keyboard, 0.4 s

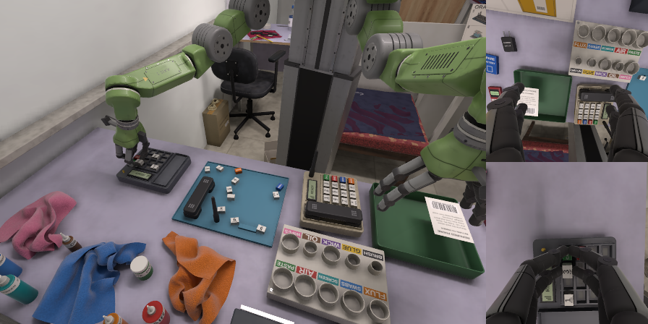R -377 521 595, -24 97 9, 33 0 94, 0, tips 18 -4 146, 18 9 146, -18 15 146, -18 -14 146. L 324 362 270, 0 100 0, -98 0 22, 126, tips 18 74 147, 18 -74 147, -18 -74 147, -18 74 147. Base. Camera 579, -2 68 74, 100 3 0

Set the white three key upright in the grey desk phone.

R> f5 z29 thumb 0 -22 2 index 0 20 3 middle 0 13 3 ring 0 -13 2
